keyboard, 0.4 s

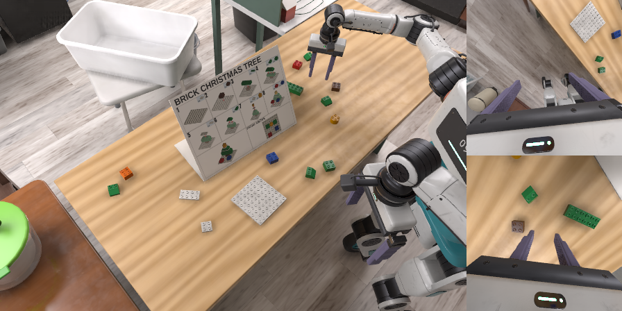R 340 951 1066, 0 100 0, -96 0 28, 54. L 281 712 307, 0 100 0, -13 0 99, 128. Base. Camera 1001, 0 82 58, 100 0 0

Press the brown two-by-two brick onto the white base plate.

R> d5 r7 s3
